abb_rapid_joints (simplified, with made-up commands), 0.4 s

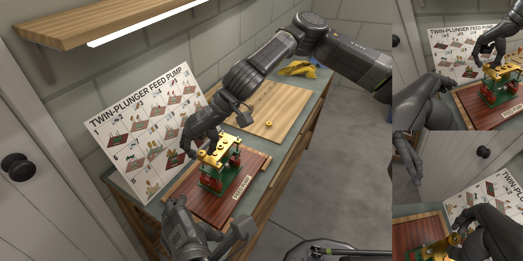R joints 120 27 -102 97 79 -62 53, 564 -35 165, 0 -1 -100, 93 36 0, 28, tips 15 25 124, 24 68 125, 7 68 125, -10 40 66, -21 39 60. L joints 82 60 -67 105 105 -45 20, 519 138 153, -13 -60 -79, -89 43 -18, 96, tips 15 12 123, 21 -106 124, 4 -106 125, -13 -107 122, -28 -104 102. Torso joints 195. Base. Camera 426 362 610, 26 -71 -65, -96 -28 -8
T_ROB_R: MoveAbsJ [119.8,27.4,-101.5,96.6,79.2,-62.3,53.4], v10, fine, tool0;
T_ROB_R: g_MoveTo 27.7;
T_ROB_R: Set_thumb [15.2,25.4,124.4];
T_ROB_R: Set_index [23.6,68.1,125.0];
T_ROB_R: Set_middle [6.6,68.0,124.8];
T_ROB_R: Set_ring [-9.7,40.4,66.1];
T_ROB_R: Set_little [-21.1,38.9,59.7];
T_ROB_L: MoveAbsJ [82.4,60.3,-67.1,105.4,105.1,-44.9,19.9], v10, fine, tool0;
T_ROB_L: g_MoveTo 96.0;
T_ROB_L: Set_thumb [15.1,12.0,123.1];
T_ROB_L: Set_index [21.1,-105.7,124.2];
T_ROB_L: Set_middle [4.0,-106.2,125.3];
T_ROB_L: Set_ring [-12.5,-106.9,121.5];
T_ROB_L: Set_little [-28.1,-104.4,102.2];
Set_torso [194.5];
Set_base [0.0,0.0,0.0];

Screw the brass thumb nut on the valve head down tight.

T_ROB_R: MoveAbsJ [108.4,30.0,-88.2,83.9,104.9,-61.1,-11.6], v150, fine, tool0;
T_ROB_R: Set_thumb [15.3,25.2,124.4];
T_ROB_R: Set_index [23.6,68.2,125.0];
T_ROB_R: Set_middle [6.6,68.1,124.8];
T_ROB_R: Set_little [-20.9,38.7,59.8];
T_ROB_L: MoveAbsJ [82.5,60.3,-67.1,105.5,105.1,-45.0,19.9], v10, fine, tool0;
Set_base [0.1,0.1,0.0];
